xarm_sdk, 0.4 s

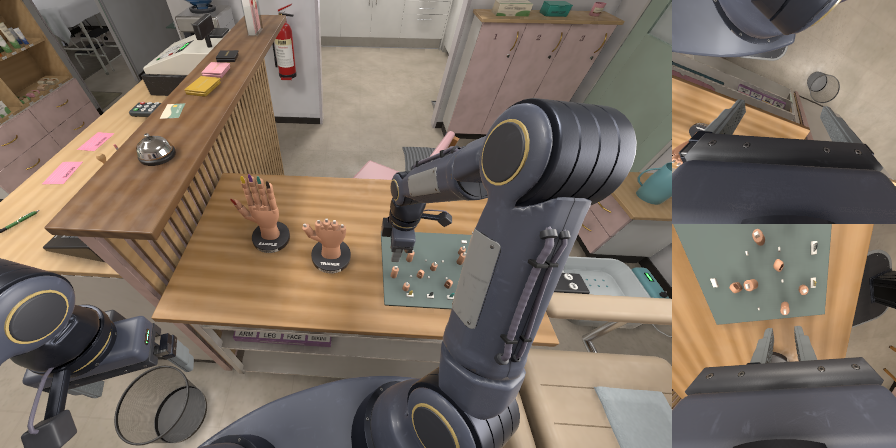R 421 -288 125, 0 0 -100, -94 35 0, 29. L 221 213 292, 0 0 -100, 0 100 0, 110. Camera 46 -22 738, 63 -18 -76, -27 -96 0
right.set_servo_cartesian([420.6, -288.2, 124.6, -179.9, -0.1, -110.4])
right.set_gripper_position(228)
left.set_servo_cartesian([220.5, 213.5, 291.8, -180.0, -0.1, -180.0])
left.set_gripper_position(850)

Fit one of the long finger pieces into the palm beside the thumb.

right.set_servo_cartesian([412.0, -303.5, 80.0, -179.9, 0.1, -109.4])
left.set_servo_cartesian([220.9, 213.6, 291.7, -180.0, -0.1, -179.9])
